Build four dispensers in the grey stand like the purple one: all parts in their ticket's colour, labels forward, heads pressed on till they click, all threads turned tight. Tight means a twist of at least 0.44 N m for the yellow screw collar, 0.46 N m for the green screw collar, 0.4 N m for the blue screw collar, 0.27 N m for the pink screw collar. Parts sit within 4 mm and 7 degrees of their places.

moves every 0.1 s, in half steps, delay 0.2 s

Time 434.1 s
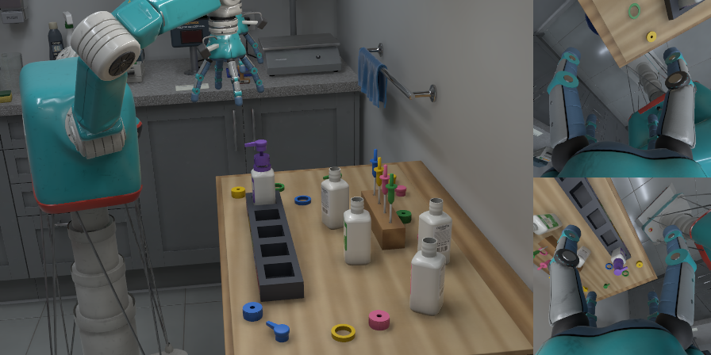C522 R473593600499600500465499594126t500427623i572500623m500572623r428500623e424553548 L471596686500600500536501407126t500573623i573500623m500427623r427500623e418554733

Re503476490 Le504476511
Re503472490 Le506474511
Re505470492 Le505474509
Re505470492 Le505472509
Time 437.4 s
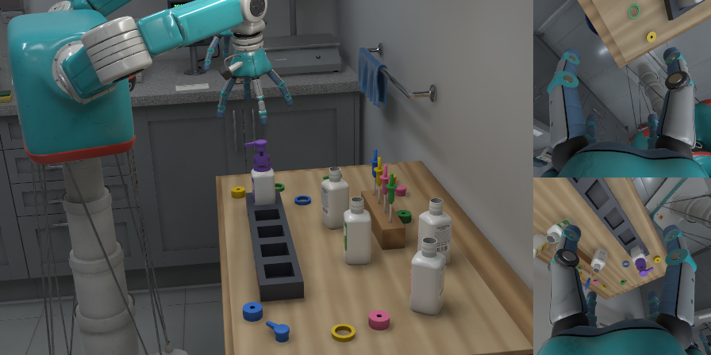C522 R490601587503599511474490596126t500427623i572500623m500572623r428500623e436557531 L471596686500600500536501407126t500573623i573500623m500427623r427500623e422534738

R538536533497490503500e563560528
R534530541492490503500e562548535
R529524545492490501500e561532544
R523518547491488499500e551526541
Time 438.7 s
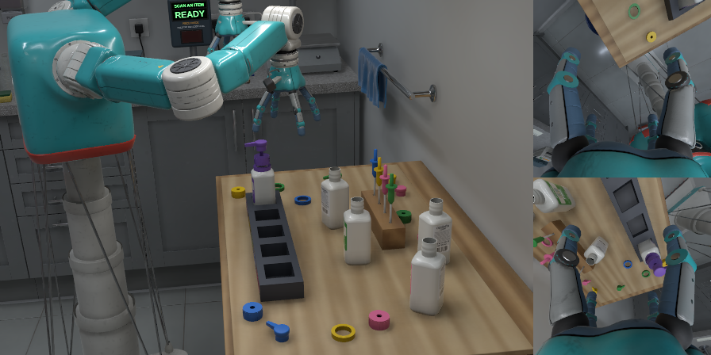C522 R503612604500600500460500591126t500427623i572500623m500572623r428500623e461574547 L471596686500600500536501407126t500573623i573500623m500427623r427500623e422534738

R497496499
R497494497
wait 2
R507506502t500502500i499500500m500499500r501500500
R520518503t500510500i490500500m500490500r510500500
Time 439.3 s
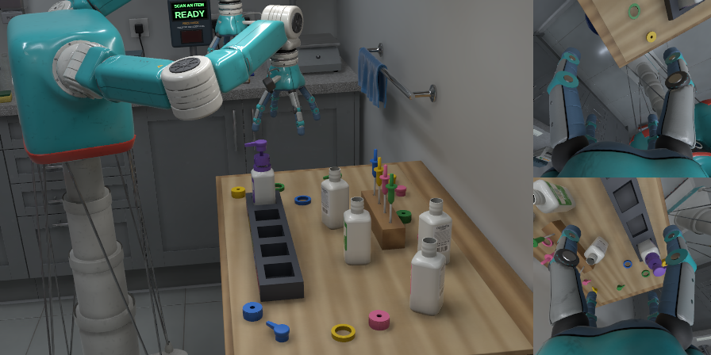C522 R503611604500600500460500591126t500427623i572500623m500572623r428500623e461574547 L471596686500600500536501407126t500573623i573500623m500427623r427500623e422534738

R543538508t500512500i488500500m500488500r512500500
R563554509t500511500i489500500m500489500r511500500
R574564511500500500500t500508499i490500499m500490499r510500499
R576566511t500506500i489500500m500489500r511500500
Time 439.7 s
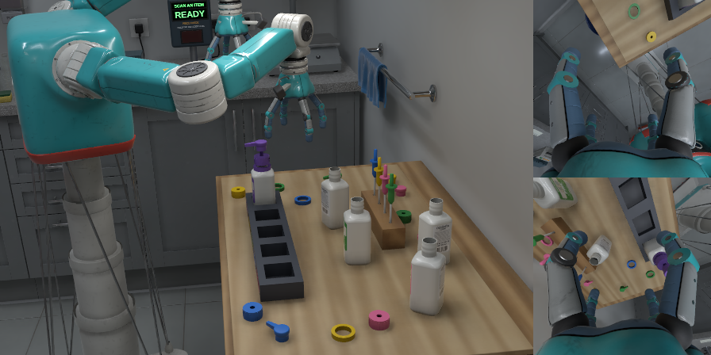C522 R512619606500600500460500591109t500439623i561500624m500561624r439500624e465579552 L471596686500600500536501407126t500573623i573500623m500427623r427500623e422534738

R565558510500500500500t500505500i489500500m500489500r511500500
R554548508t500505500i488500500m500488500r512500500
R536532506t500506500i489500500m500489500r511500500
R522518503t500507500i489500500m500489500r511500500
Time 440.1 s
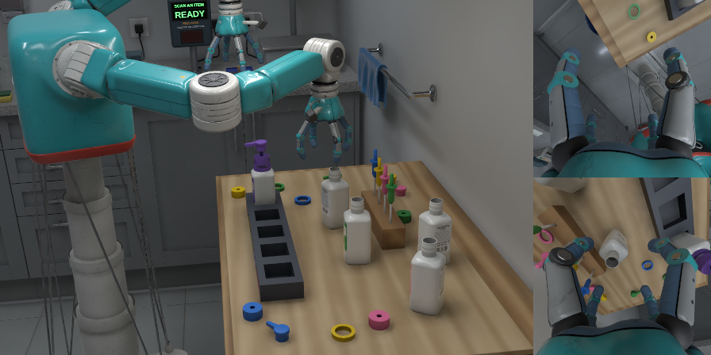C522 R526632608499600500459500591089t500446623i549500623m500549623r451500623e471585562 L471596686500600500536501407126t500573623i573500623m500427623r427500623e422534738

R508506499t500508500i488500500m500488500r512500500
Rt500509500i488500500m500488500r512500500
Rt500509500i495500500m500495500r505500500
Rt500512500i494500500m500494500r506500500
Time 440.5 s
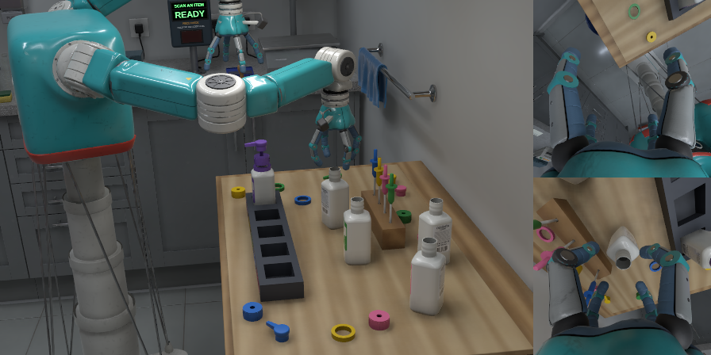C522 R529635608500600500459500591067t500455623i536500624m500536624r464500624e472587564 L471596686500600500536501407126t500573623i573500623m500427623r427500623e422534738

Rt500512500
Rt500505499i489500498m500489498r511500498
Rt500518493i471500487m500471487r529500487
Rt500506499i493500498m500493498r507500498
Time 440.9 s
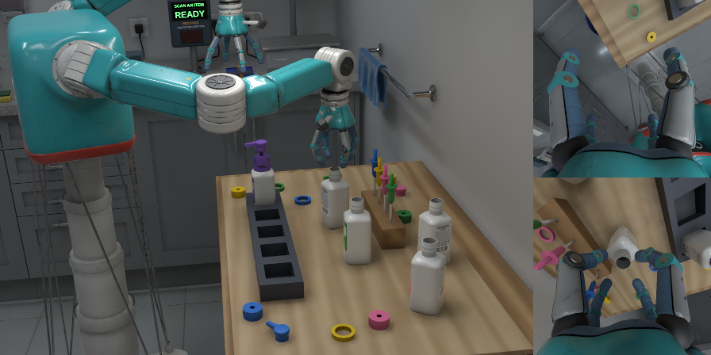C522 R529635608500600500459500591046t500468623i527500623m500527623r473500623e472587564 L471596686500600500536501407126t500573623i573500623m500427623r427500623e422534738

Rt500500501i507500502m500507502r493500502
Ri516500506m500516506r484500506
hold
hold
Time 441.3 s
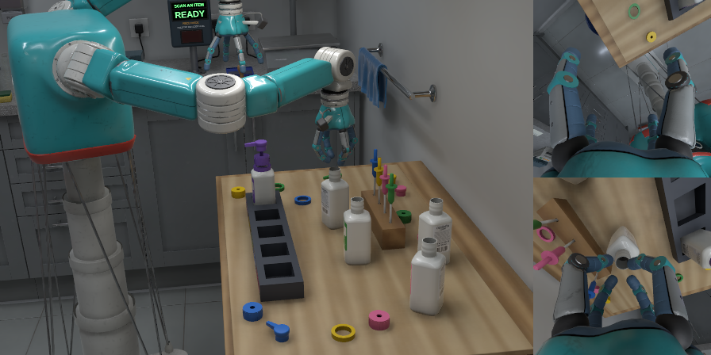C522 R529635608500600500459500591039t500472622i525500622m500525622r475500622e472587564 L471596686500600500536501407126t500573623i573500623m500427623r427500623e422534738

hold
hold
R498504501
R498512501
R496520501
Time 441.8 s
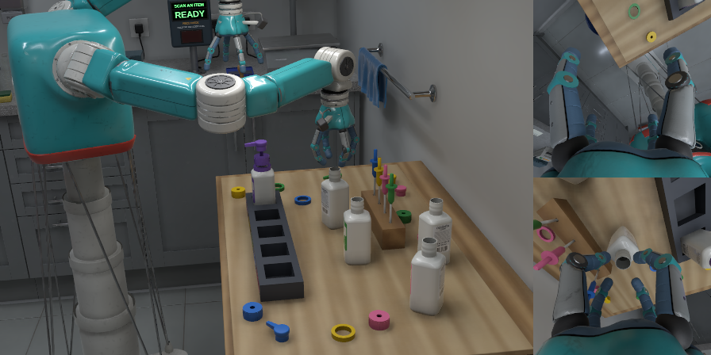C522 R529635608500600500459500591046t500470623i529500623m500529623r471500623e472587564 L471596686500600500536501407126t500573623i573500623m500427623r427500623e422534738

R496522501
R496524501
R497522499t500504500i496500500m500496500r504500500
R497518499t500511500i488500500m500488500r512500500
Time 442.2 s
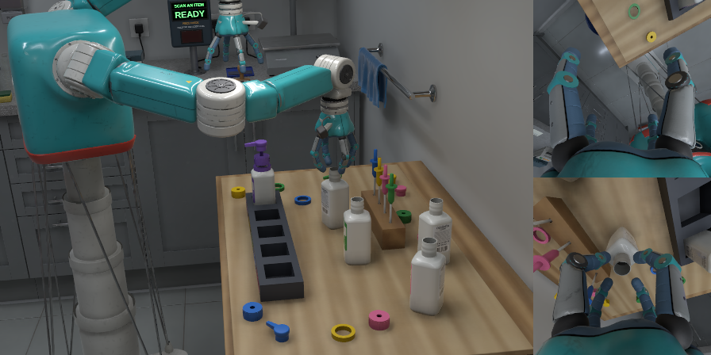C522 R529641609500600500459500591046t500470623i529500623m500529623r471500623e472589564 L471596686500600500536501407126t500573623i573500623m500427623r427500623e422534738

R497510499t500511500i488500500m500488500r512500500
Rt500503500i497500499m500497499r503500499
R498498501t500507497i489500495m500489495r511500495
Rt500501500i498500499m500498499r502500499
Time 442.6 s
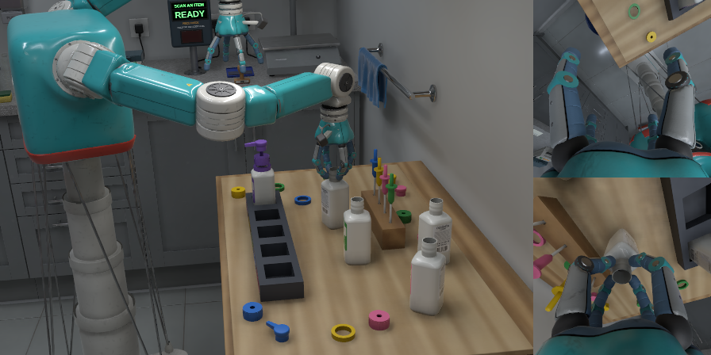C522 R529644609500600500459500591026t500480623i520500623m500520623r480500623e471591564 L471596686500600500536501407126t500573623i573500623m500427623r427500623e422534738

Rt500507497i489500496m500489496r511500496
Rt500512495i482500492m500482492r518500492
Rt500516492i477500487m500477487r523500487
Rm500478488
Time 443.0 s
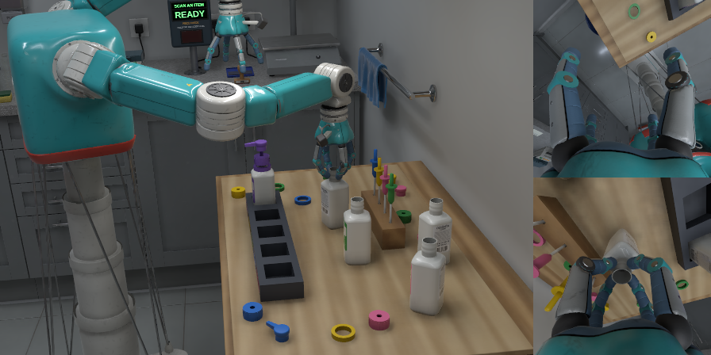C522 R529644609500600500459500591021t500482622i517500622m500517622r483500622e471591564 L471596686500600500536501407126t500573623i573500623m500427623r427500623e422534738

Lt500497500i497500500m500503500r503500500
R498486501 L493498509t500489500i489500500m500511500r511500500
R497470503 L489498521t500488500i488500500m500512500r512500500
R487450522500490500500 L478500544t500490500i489500500m500511500r511500500
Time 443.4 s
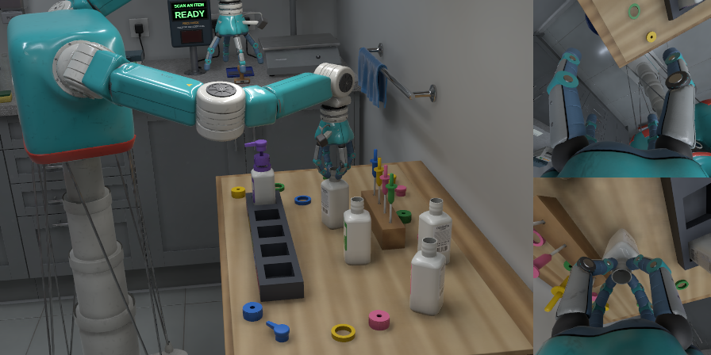C522 R529642609500600500459500591020t500483622i517500622m500516622r483500622e471590564 L471596687500600501535501406118t500566624i566500624m500434624r434500624e422534739

R473434542500476500500 L468502565t500493500i489500500m500511500r511500500
R461434561500454500500 L460502583t500494500i489500500m500511500r511500500
R452446573500434500500 L457502592t500495500i489500500m500511500r511500500
R448462579500424500500 L456502595t500495500i489500500m500511500r511500500
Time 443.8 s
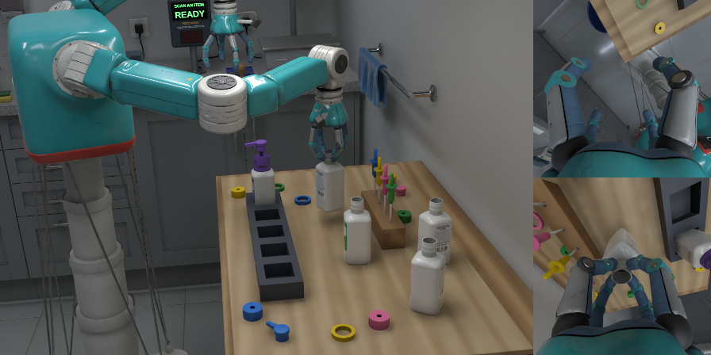C522 R524631617500600500443500582020t500483622i517500622m500516622r483500622e473586566 L465597699500600500536500407098t500557624i554500624m500446624r446500624e417532753

R448472579500420500500 L455504593t500494500i489500500m500511500r511500500e447492581
R447480577500420500500 L455504593t500492500i489500500m500511500r511500500e442494574
R444482576500422500500e515486535 L455502593t500491500i488500500m500512500r512500500e439500573
R443486576500422500500e515480535 L456502595500500500500t500491500i489500500m500511500r511500500e437506572
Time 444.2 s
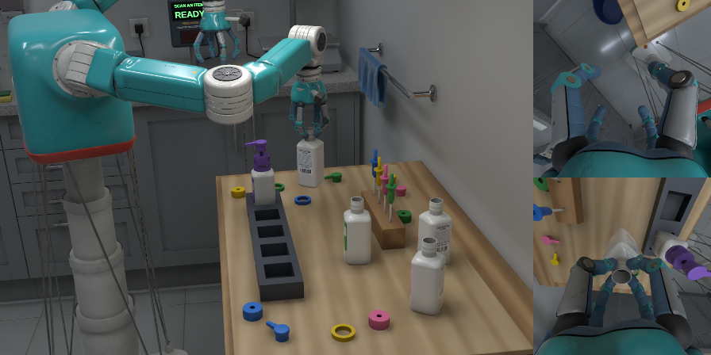C522 R513625634500600500407500537020t500483622i517500622m500516622r483500622e476584573 L456598720500600500536500407078t500550624i542500624m500458624r458500624e406530771

R442488574502422499500 L456502595t500491500i494500500m500506500r506500500e433508567
R439492573501422502500 L455504593t500488500i495500500m500505500r505500500
R440494569500422500500 L457502592t500495500i495500499m500505499r505500499
R438496569502422499500e511488547 L458502594t500484496i475500491m500525491r525500491
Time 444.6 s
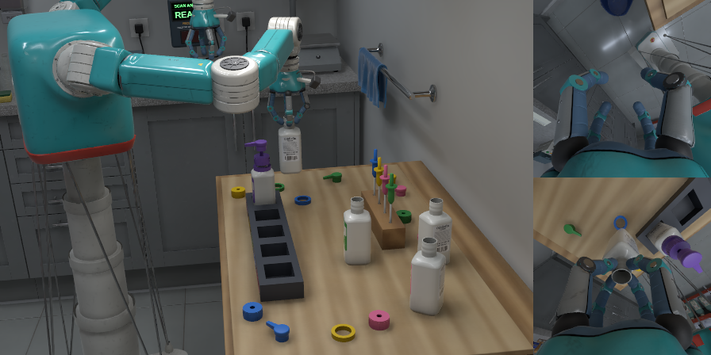C522 R501624650500600500402499480020t500483622i517500622m500516622r483500622e479582581 L447599740500600500536500407058t500538624i533500624m500467624r467500624e391532786

R436498570502420499500e510480550 L456504595t500496500i499500500m500501500r501500500
R435496566500420500500 L454504591
R434498564500422500500 L458502590t500503501
R434502564500422500500 L463502579
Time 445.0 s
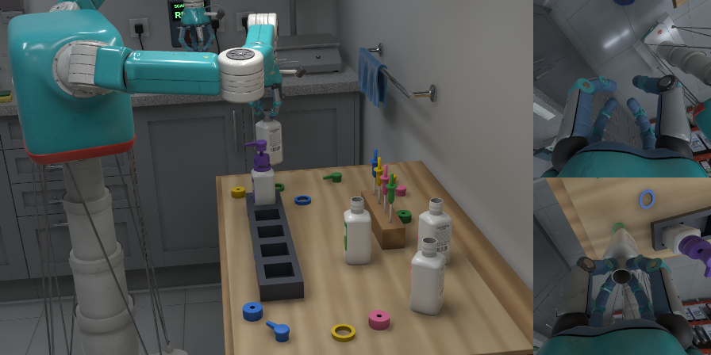C522 R487623665500600500430500428020t500483622i517500622m500516622r483500622e481579593 L438600761500600500536500407041t500530623i524500622m500476622r476500622e375536796

R431502563500422500500 L470500564
R431502561502422499500 L478500544
R430504559502422499500 L484500527
R428504560500422500500 L492498513
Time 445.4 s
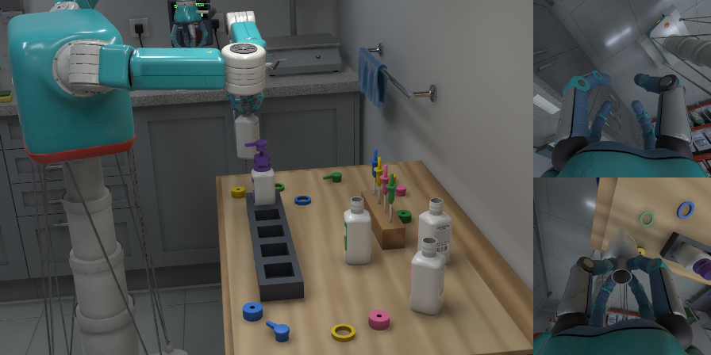C522 R471625680500600500489500401020t500483622i517500622m500516622r483500622e481580606 L431601776500600500535500406047t500531623i530500623m500470623r470500623e363540800

R426506559500420500500
R425506557500420500500
R424506555500422500500
R424506553502424499500
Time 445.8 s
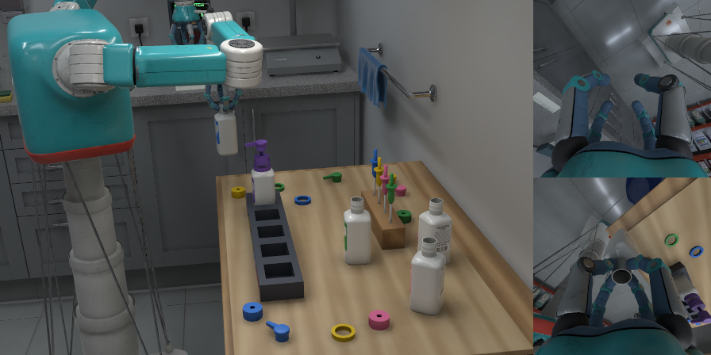C522 R455626692500600500546500411020t500483622i517500622m500516622r483500622e478580622 L430601777500600500536500407048t500531623i530500623m500470623r470500623e362541801

R425508551502426499500
R433506544500436500500
R443506536500448500500
R458504526500468500500
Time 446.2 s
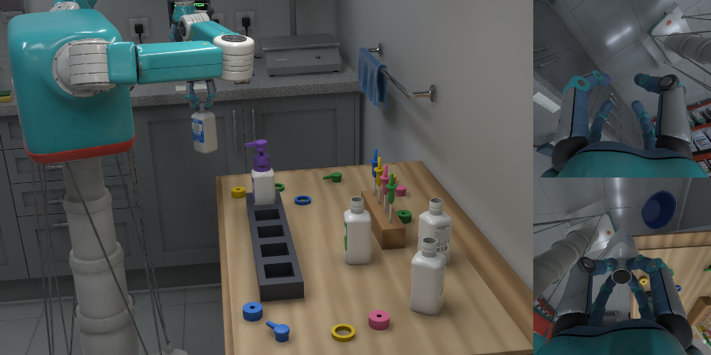C522 R442628702500600500581500441020t500483622i516500622m500516622r483500622e473580636 L430601777500600500536500407048t500531623i530500623m500470623r470500623e362541801

R472502517
R486498507
R494498502
hold
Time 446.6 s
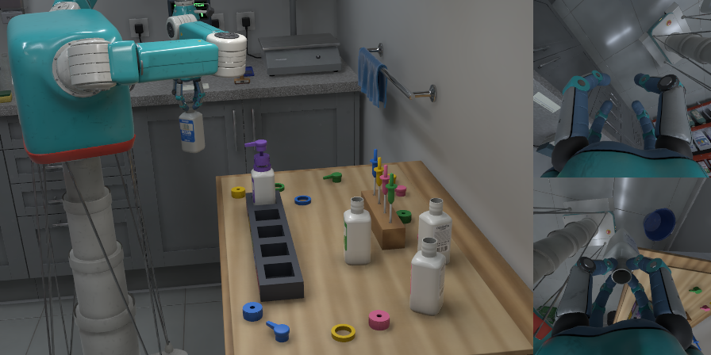C522 R435629706500600500589500454020t500483622i516500622m500516622r483500622e469580642 L430601777500600500536500407048t500531623i530500623m500470623r470500623e362541801

hold
hold
hold
L497496499
L497494499
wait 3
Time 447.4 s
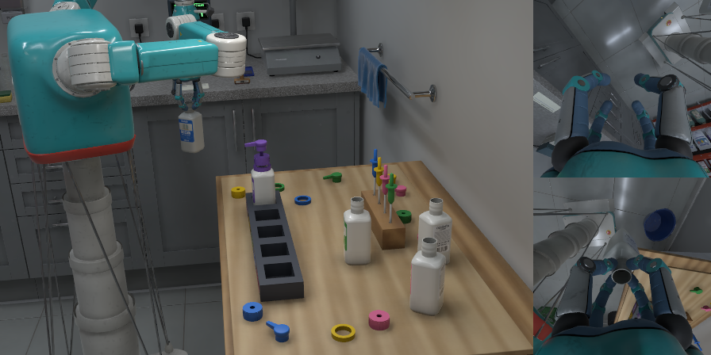C522 R435629706500600500588500453020t500483622i517500622m500516622r483500622e469580642 L430601777500600500536500407048t500531623i530500623m500470623r470500623e362540801

B497500497
B488500486
B473501468
L492494495e501492496 B460501451
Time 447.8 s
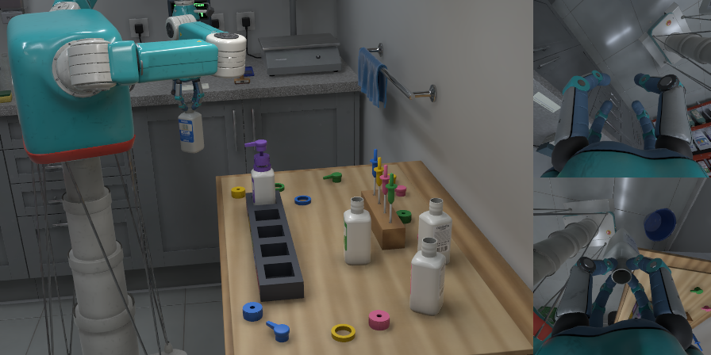C522 R435630705499600500588500452020t500483622i517500622m500516622r483500622e467580640 L430601776499600500534500406048t500531623i530500623m500470623r470500623e362540800

R490494495 L491494493501500497500 B452500442
R495496498 B449499435
L503500501 B453498433
B462497437
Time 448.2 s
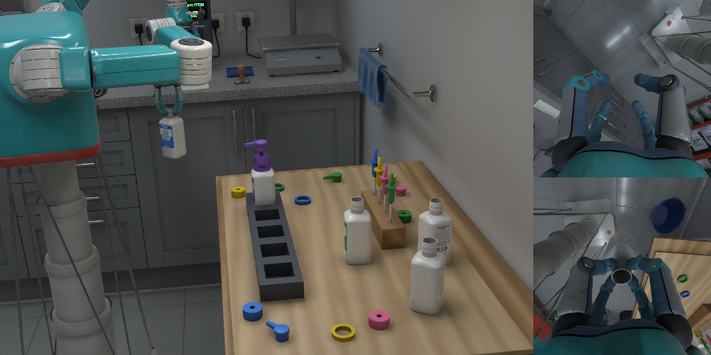C522 R417629690500600500580500440020t500483622i516500622m500516622r483500622e445580623 L423601760500600500521500402048t500531623i530500623m500470623r470500623e360539795

B476497450
B490496463
L506500500 B498496474
L504500501 B499497477
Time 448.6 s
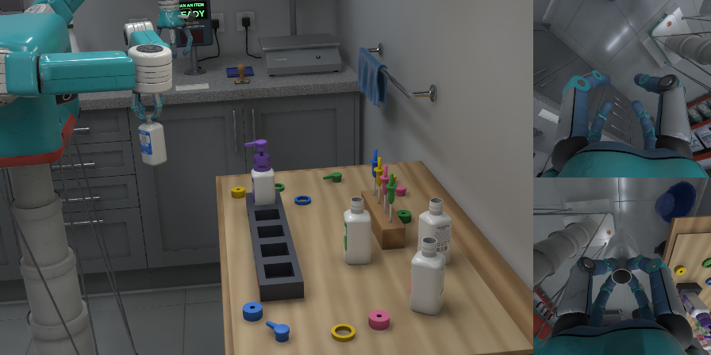C522 R413629681500600500574500432020t500483622i516500622m500516622r483500622e430580611 L426601750500600500511500401048t500531623i530500623m500470623r470500623e365539791

B499496471
B499495463
B499494455
B498493445
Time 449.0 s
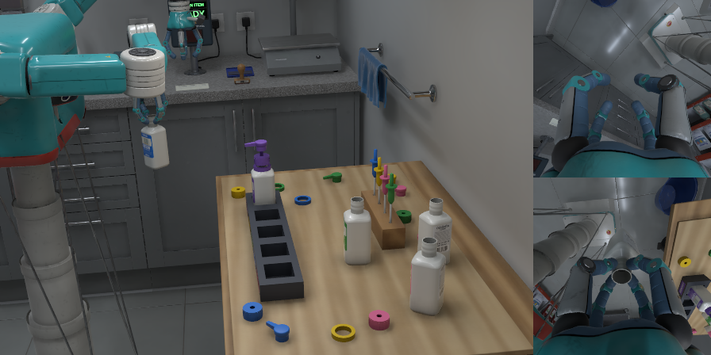C522 R414629676500600500568500427020t500483622i516500622m500516622r483500622e426580604 L432601745501600500503500400048t500531623i530500623m500470623r470500623e376539789

B498492435
L500498500 B499490429
R499496498 B499488425
L503498497 B499486422
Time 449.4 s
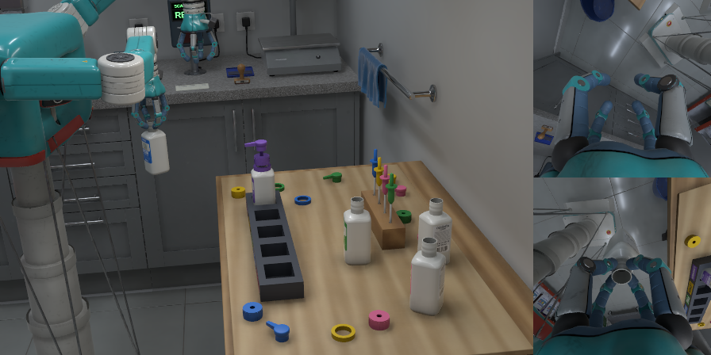C522 R416629664500600500554500416020t500483622i516500622m500516622r483500622e415580591 L446601728500600500486500401048t500531623i530500623m500470623r470500623e398539782

B499484418
R498498501 B500481418
B500479417
L499498498 B501477417
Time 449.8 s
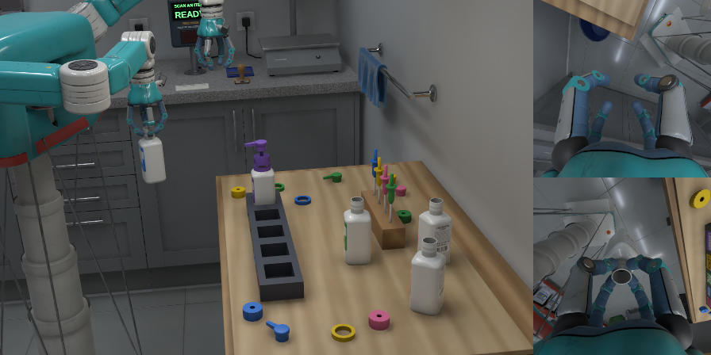C522 R416629648500600500534500406020t500483622i516500622m500516622r483500622e399580578 L460601704500600500464500407048t500531623i530500623m500470623r470500623e425539767

B502475421
B503472430
B502470442
B501468453
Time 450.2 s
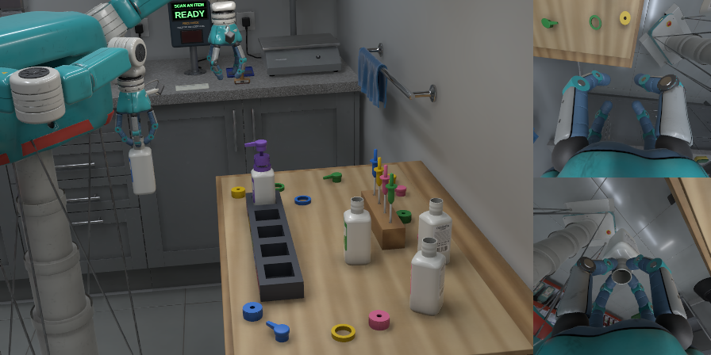C522 R412629629500600500508500400020t500483622i516500622m500516622r483500622e378580567 L469601671500600500440500420048t500531623i530500623m500470623r470500623e451539744

B501466456
B501464458
L499498496 B501463470
B500462480
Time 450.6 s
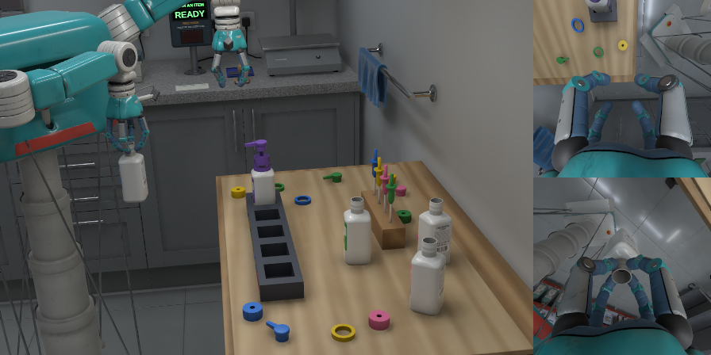C522 R409629622500600500496500400020t500483622i516500622m500516622r483500622e367580563 L471601657500600500431500427048t500531623i530500623m500470623r470500623e463539728

L498498507 B500461489
B502460494
L497496503 B508460499
B517460513
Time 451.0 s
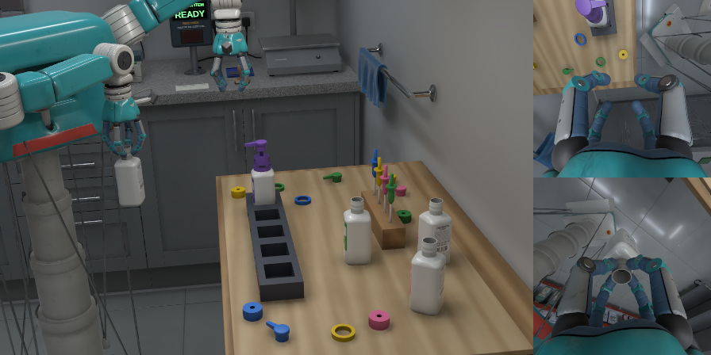C522 R408629617500600500490500401020t500483622i516500622m500516622r483500622e362580561 L471601649500600499427500432048t500531623i530500623m500470623r470500623e467539722

B526461524
R505498502 B535462529
R501498502 B543463533
B550465538
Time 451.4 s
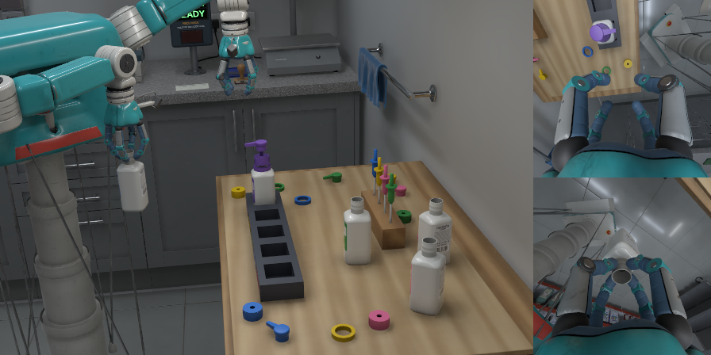C522 R417629607500600500490500401020t500483622i516500622m500516622r483500622e369580553 L481601638500600500427500432048t500531623i530500623m500470623r470500623e476539712

L501498502 B556466542
R501496502500498500500 B561468544
R499496503 B565471544
B568473545
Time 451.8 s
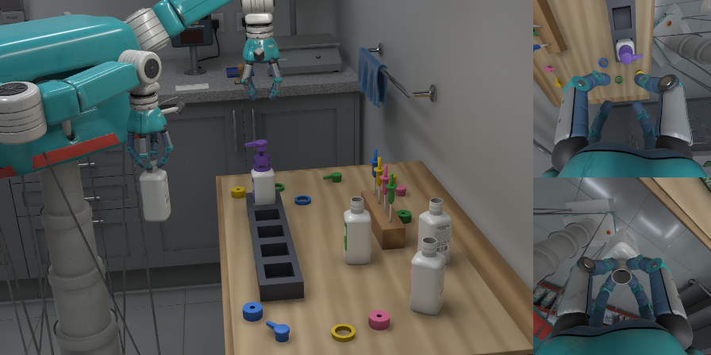C522 R433629593500600500493500400020t500483622i516500622m500516622r483500622e388580536 L496601627500600500429500430048t500531623i530500623m500470623r470500623e489540699

B570475546
R501498502 B570477545
B569479544
B567481544
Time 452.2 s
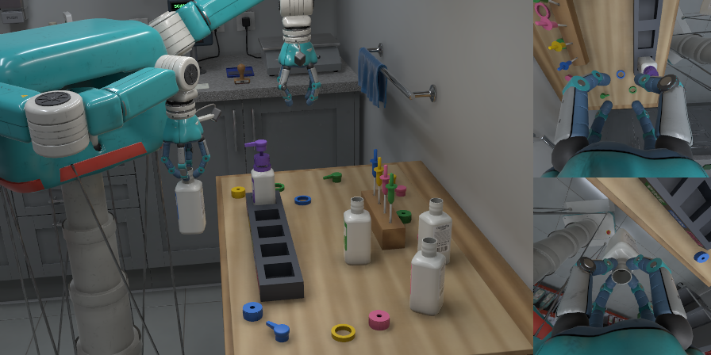C522 R455629575500600500498500400020t500483622i516500622m500516622r483500622e413580517 L516601612500600500432500427048t500531623i530500623m500470623r470500623e507540684

B563483543
B557485541
B551486539
B544488538
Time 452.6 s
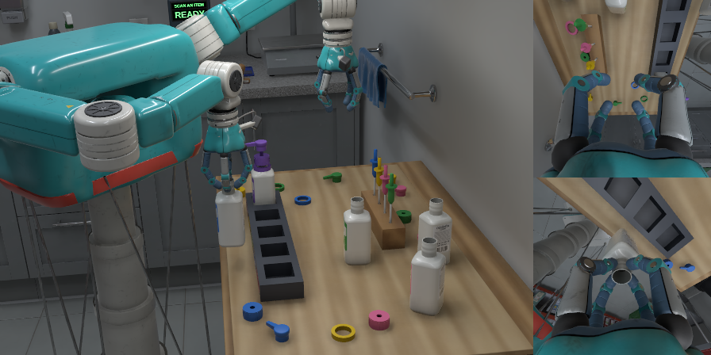C522 R476629560500600500503500400020t500483622i516500622m500516622r483500622e436580500 L536601599500600500435500424048t500531623i530500623m500470623r470500623e523540671

B536489536
Rt500514493i478499488m499478487r522499487 B527489534
B518490532
hold
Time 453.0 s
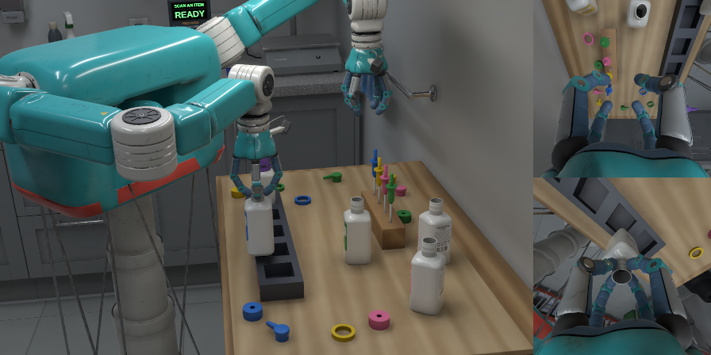C522 R489629552500600500505500400020t500482622i516500622m500516622r483500622e450580491 L548601592500600500438500422048t500531623i530500623m500470623r470500623e532540664

R496496506
L497496503
R499498498i478499487m499478487r522499487
R502500495500502500500i478499487m499478487r522499487
